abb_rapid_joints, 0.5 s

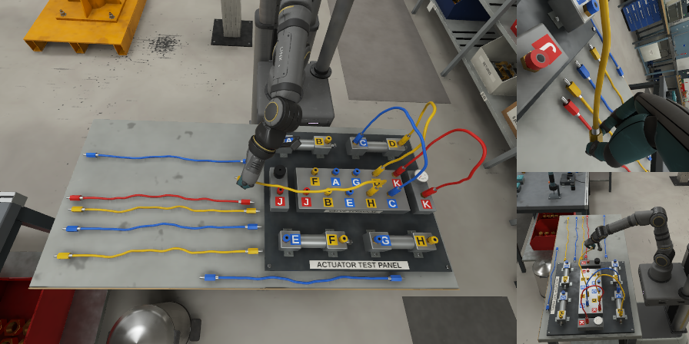R joints 31 11 23 108 -43 40 27, 483 -147 896, -23 -34 -91, 95 -29 -13, 1, tips 13 30 104, 13 50 105, 6 37 54. Torso joints 429. Base. Camera 754 -136 1482, -44 5 -89, 0 100 5
MoveAbsJ [31.2,10.7,23.1,108.2,-43.4,40.5,27.1], vmax, fine, tool0;
g_MoveTo 1.2;
Set_thumb [13.1,29.9,104.2];
Set_index [13.4,50.2,104.9];
Set_middle [5.6,37.2,53.7];
Set_torso [429.0];
Set_base [0.0,0.0,0.0];

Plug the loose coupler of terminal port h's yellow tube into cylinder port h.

MoveAbsJ [32.5,3.6,25.2,111.0,-32.7,36.6,21.4], vmax, fine, tool0;
g_MoveTo 0.0;
Set_thumb [16.0,56.2,91.2];
Set_index [18.1,25.4,92.0];
Set_middle [5.6,37.6,52.9];
Set_base [0.1,0.1,0.0];
